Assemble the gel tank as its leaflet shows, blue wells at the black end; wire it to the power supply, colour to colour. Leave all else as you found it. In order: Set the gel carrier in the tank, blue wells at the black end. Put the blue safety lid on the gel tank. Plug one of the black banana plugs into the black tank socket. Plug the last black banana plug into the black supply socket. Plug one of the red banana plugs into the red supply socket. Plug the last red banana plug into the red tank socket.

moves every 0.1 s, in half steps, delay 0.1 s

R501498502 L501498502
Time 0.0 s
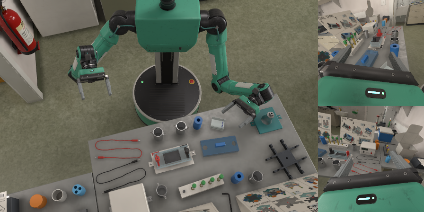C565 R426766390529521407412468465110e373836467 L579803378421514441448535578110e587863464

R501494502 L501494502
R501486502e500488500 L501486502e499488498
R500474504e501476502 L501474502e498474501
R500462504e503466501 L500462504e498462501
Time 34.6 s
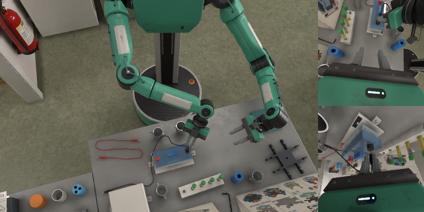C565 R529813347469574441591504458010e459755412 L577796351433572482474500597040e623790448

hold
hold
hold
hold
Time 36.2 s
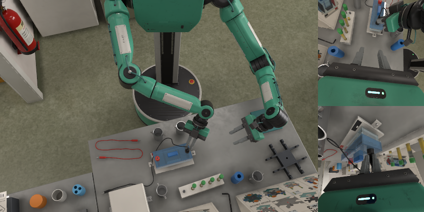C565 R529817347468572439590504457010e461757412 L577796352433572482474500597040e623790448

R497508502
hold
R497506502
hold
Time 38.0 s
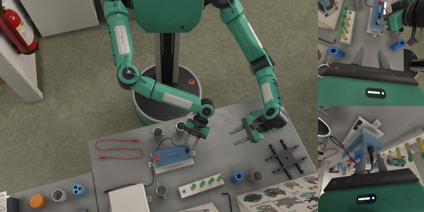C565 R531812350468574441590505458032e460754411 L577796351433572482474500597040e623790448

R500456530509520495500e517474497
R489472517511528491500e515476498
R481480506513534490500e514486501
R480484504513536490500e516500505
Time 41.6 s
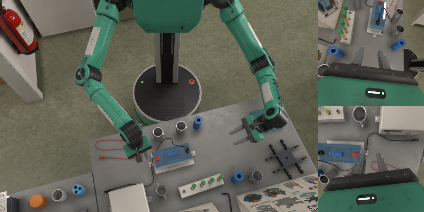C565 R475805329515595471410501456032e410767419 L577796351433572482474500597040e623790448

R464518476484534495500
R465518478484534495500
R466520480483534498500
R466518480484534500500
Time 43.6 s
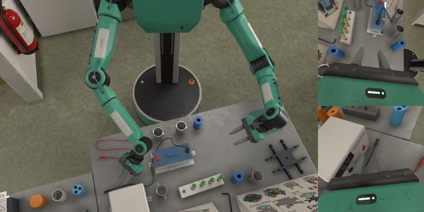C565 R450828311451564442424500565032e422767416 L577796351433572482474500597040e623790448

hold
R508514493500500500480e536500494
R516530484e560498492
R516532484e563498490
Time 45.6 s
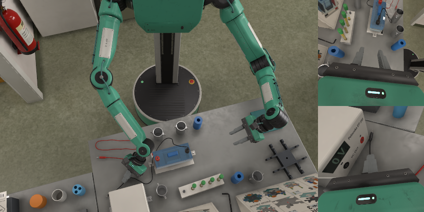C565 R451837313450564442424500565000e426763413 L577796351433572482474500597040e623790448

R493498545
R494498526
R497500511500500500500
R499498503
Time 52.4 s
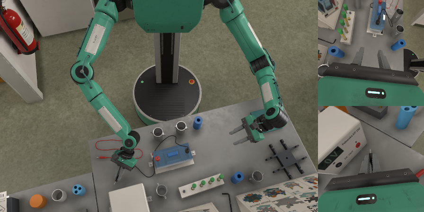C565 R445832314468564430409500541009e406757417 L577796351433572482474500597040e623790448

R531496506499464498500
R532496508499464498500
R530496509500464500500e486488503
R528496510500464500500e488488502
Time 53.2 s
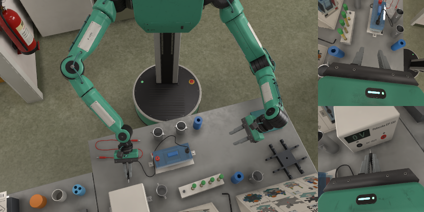C565 R458831317509564424401500488009e397752420 L577796351433572482474500597040e623790448

R522496486499480498500
R514496483
R505496493500496500500
hold
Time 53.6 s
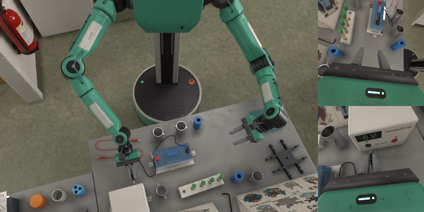C565 R463831315520564426404500474009e399750418 L577796351433572482474500597040e623790448

hold
hold
R499500503
R501500502
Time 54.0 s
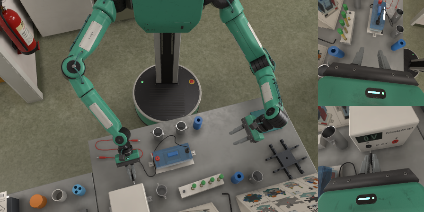C565 R463831314521564426404500473009e399750418 L577796351433572482474500597040e623790448

R504500500
R507502496
R506502494
R503500494e520500491
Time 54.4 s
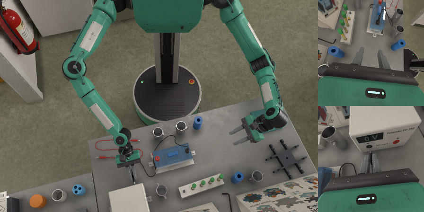C565 R464831314521564427404500473009e400750418 L577796351433572482474500597040e623790448

R501498493e521498488
R501496493e517498493
R502496495e515502494
R503496496e515502494
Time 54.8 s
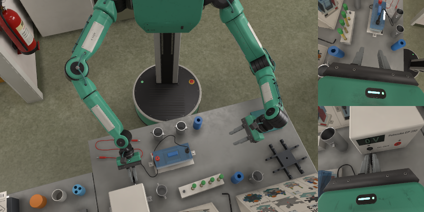C565 R465832311521565427404500473009e403750417 L577796351433572482474500597040e623790448

Re511500496
hold
hold
R502498495
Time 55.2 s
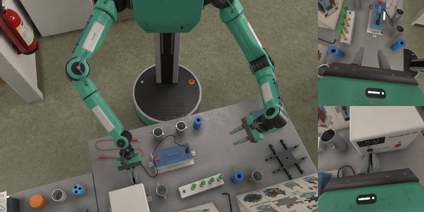C565 R465831311521565426404500473009e404749416 L577796351433572482474500597040e623790448

R503498489
R504498486
R505498484
R505498484497502499500
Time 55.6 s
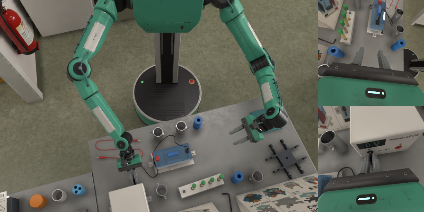C565 R465831309521565427404500473009e406749415 L577796352433572482474500597040e623790448

R505498481
R504498482497500499500
R504498479e527498492
R504498479
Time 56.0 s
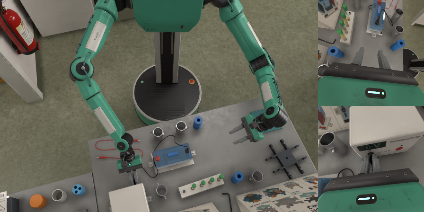C565 R466832308520565427404500473010e409749414 L577796352433572482474500597040e623790448

hold
R502498487
R500498496
hold
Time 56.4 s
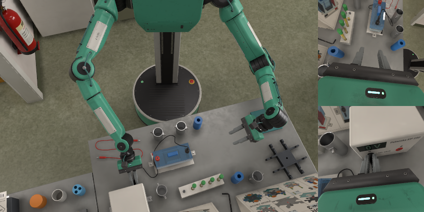C565 R466832307520565427404500473010e409748414 L577796352433572482474500597040e623790448

hold
hold
hold
R500498500
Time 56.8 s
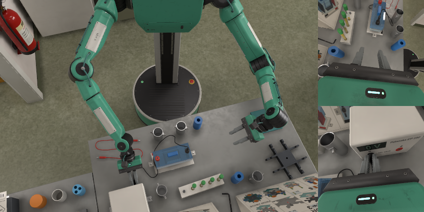C565 R466832307520565427404500473010e408749414 L577796352433572482474500597040e623790448

R500498504
R498498505
hold
hold
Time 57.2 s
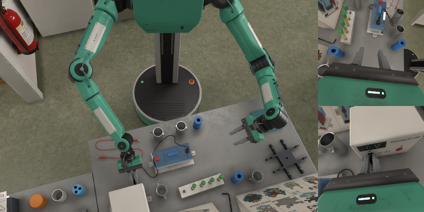C565 R466832307520564426404500473010e407750415 L577796351433572482474500597040e623790448

hold
hold
R498498505500500500540
hold
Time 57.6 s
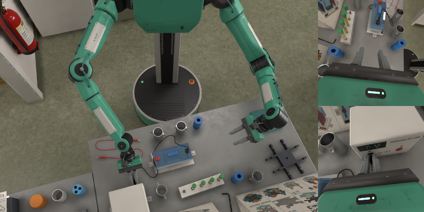C565 R466832307520564426404500473010e407750415 L577796351433572482474500597040e623790448

R498496505
hold
R499498503
hold
R496490514
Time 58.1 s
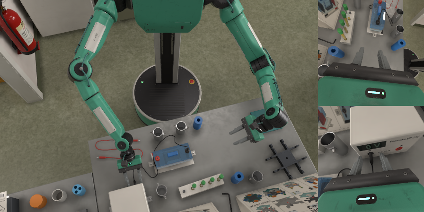C565 R466831308520564426404500474050e407749415 L577796351433572482474500597040e623790448

R491474530
R483464544500504500500
R475462550502512499500e453480519
R469472547502520499500e463488516
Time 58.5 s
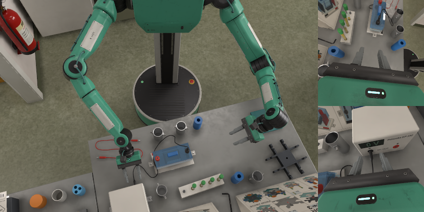C565 R463826314518564426403500476050e397746419 L577796351433572482474500597040e623790448

R466488533500530500500e481504511
R463500523503536501500
R462500521503538501500
R461500524502540499500
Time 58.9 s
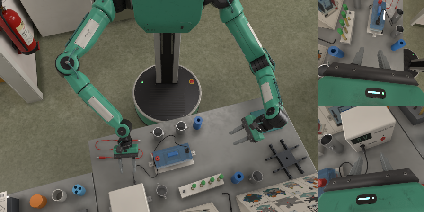C565 R457824321504565424400500495050e393747421 L577796351433572482474500597040e623790448

R460502527502540499500
R461500524501538502500e510506497
R462500526501538502500e511504496
R462500526502538499500e510510497
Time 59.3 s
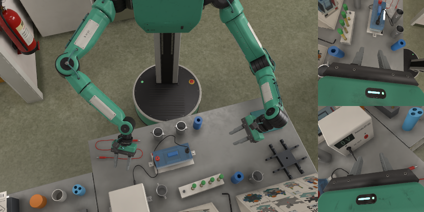C565 R448824325482566427403500525050e393749421 L577796351433572482474500597040e623790448

R463502528502538499500e510512497
R463500528502540499500e511508496
R464498527502540499500e515508494
R463500528502538499500e513510495
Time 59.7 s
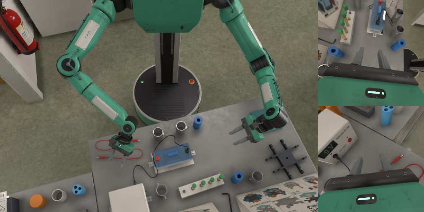C565 R440825331462567436414500552050e394750421 L577796351433572482474500597040e623790448

R463500528502538499500
R463498528502538499500
R464500529502538499500
R466502530502538499500
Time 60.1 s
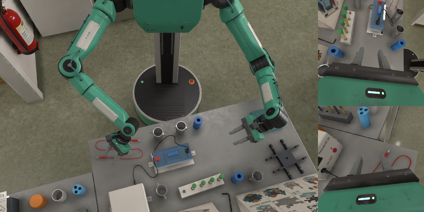C565 R432825336446568451433500574050e396752420 L577796351433572482474500597040e623790448

R467500527500536500500
R472506524500530500500
R480516518502522499500
R488518511502514499500
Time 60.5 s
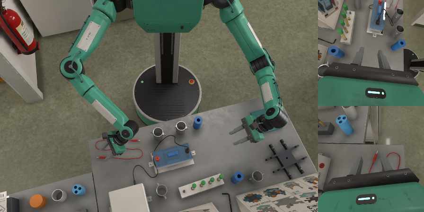C565 R425826342436569467455500589050e397754421 L577796351433572482474500597040e623790448

hold
hold
hold
R492514498498498501482
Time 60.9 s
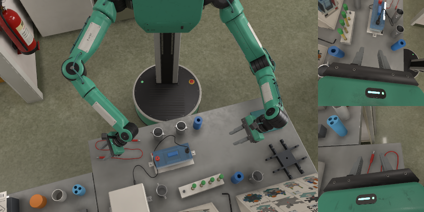C565 R424828343434569472460499592050e398756420 L577796351433572482474500597040e623790448

R485530494
R484538495
R487534498
R493528499499500498500
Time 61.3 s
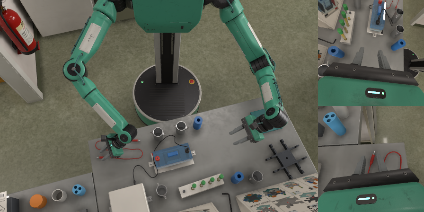C565 R422834342434569471460500591032e399759421 L577796351433572482474500597040e623790448

R498522501
R499512503
hold
hold
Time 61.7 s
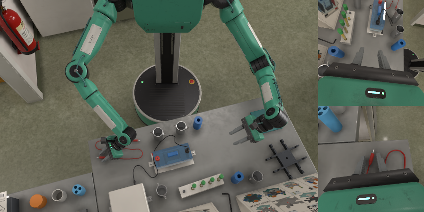C565 R421839341434569471460500592032e400761421 L577796351433572482474500597040e623790448

R499498503500498500468
hold
R498498501500500500500
hold
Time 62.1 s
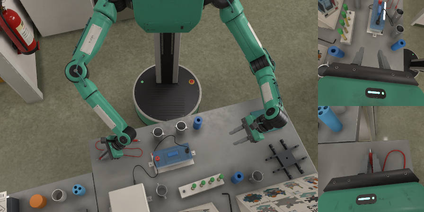C565 R421839341434569470459500591010e399761421 L577796351433572482474500597040e623790448

R501486502
R502464499500496500500
R504458491500486500500
R509474483500476500500e490478499
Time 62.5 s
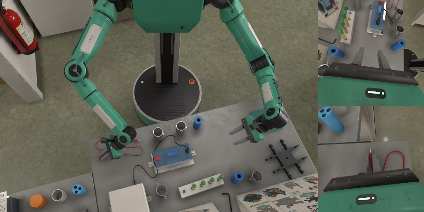C565 R421836341435569470458500591010e399760421 L577796351433572482474500597040e623790448

R514490476500468500500e493484499
R518496474500464500500e492492502
R516498475500464500500e490492503
R516496475499464498500
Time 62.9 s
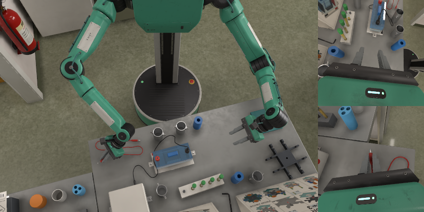C565 R424833336443569456439500579010e396756422 L577796351433572482474500597040e623790448

R516498475499464498500
R518498474500464500500
R519498476500464500500
R519496476500464500500
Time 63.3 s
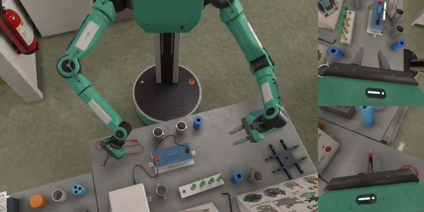C565 R429832329459569441418500557010e392753423 L577796351433572482474500597040e623790448

R519496476499464498500
R519496476499464498500
R518496479498464501500e496490500
R518496479498464501500e499488498
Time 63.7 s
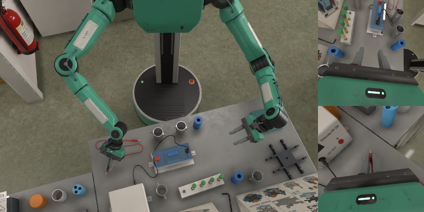C565 R432832324475570433407500536010e390753424 L577796351433572482474500597040e623790448

R520496478499464498500
R520498478501464497500
R519498480502464499500
R519496480500464500500
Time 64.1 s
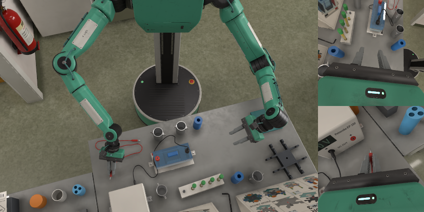C565 R437832318496570428400501506010e389750424 L577796351433572482474500597040e623790448

R520496482500464500500e514484488
R520498482500466500500e525478479
R518496479500472500500e533474477
R515496473500482500500
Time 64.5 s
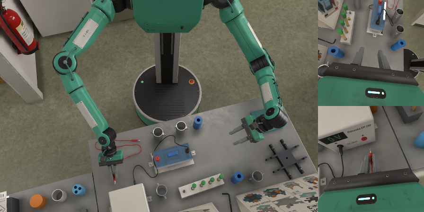C565 R441832314513570429402500482010e391746422 L577796351433572482474500597040e623790448

R511496475500490500500
hold
hold
hold
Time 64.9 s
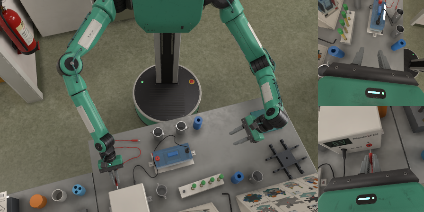C565 R443832309520570431404500473010e397743418 L577796351433572482474500597040e623790448

hold
hold
hold
R501500506
R502500508
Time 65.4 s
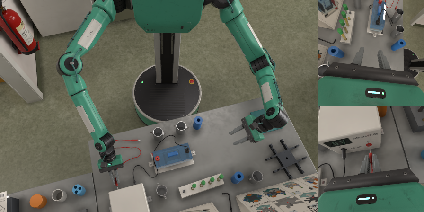C565 R443832309520570431404500473010e397743418 L577796351433572482474500597040e623790448

R501498506
hold
hold
R502498499497498499500e508508498
